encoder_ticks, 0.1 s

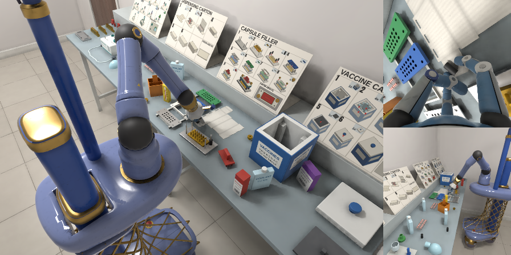R joints -65 53 -45 132 -42 -34 -112, 481 176 26, 49 16 -86, -81 -27 -51, 35, tips 0 28 102, 21 12 147, -21 12 147. Torso joints 561. Base. Camera -159 -570 906, 44 57 -69, 79 -62 0
1305,2647,1535,3545,1574,1666,768,35,0,28,102,21,12,147,-21,12,147,561,0,0,2048

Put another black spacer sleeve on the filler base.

1311,2654,1531,3549,1580,1648,759,35,0,28,101,21,12,147,-21,12,147,561,0,0,2048
